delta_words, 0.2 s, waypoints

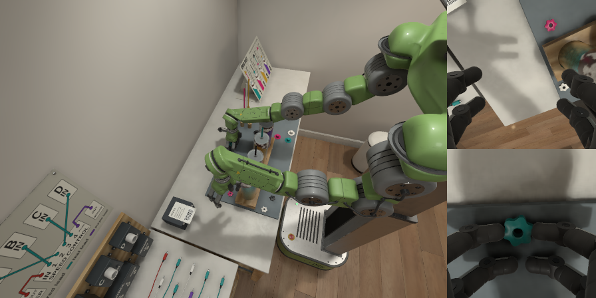R -22 1013 754, 0 100 0, 36 0 93, 22, tips 18 -22 130, 18 17 130, -18 10 128, -18 -10 128. L -56 780 337, 0 100 0, 74 0 68, 83, tips 18 50 147, 18 -49 147, -18 -49 147, -18 49 147. Base. Camera 1022, -7 81 58, 100 8 0

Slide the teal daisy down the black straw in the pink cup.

R right 1 up 4 tipaway 0 close 14t500504498i500495498m500500500r500500500 L right 0 close 13t500491494i500508496m500508496r500492496 B500500500
